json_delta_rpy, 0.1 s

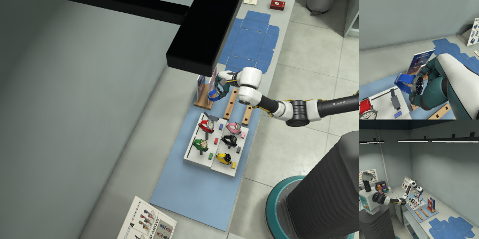R 573 -415 324, 29 6 -96, 22 -98 0, 24, tips 15 20 124, 15 72 125, 6 45 62, -10 43 56, -22 42 51. Base. Camera 770 312 1397, -1 -50 -87, -99 13 -7

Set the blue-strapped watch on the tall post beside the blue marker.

{"arm": {"position": {"x": 0.0, "y": -0.3, "z": -0.1}, "grip": 0.09}, "base": {"forward": -1.4, "left": 1.0, "turn_left": -0.4}}
